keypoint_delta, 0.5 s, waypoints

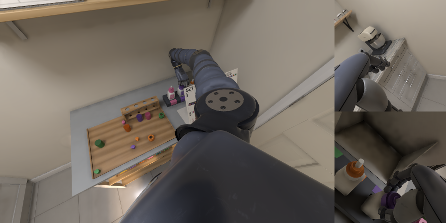R 116 577 641, 0 100 0, 57 0 -82, 29, tips 17 24 124, 23 64 124, 7 72 126, -10 43 56, -22 42 51. L -553 317 -188, -33 94 10, 90 34 -26, 96, tips 15 12 123, 21 -106 124, 4 -106 125, -13 -107 122, -28 -104 102. Base. Head -54 55. Camera 703, 0 82 57, 100 0 0

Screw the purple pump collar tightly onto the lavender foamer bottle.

R498500500488501517513501482t499490500i500516501m500508500r500499504l501498503 L499500500 B500500500 E500500
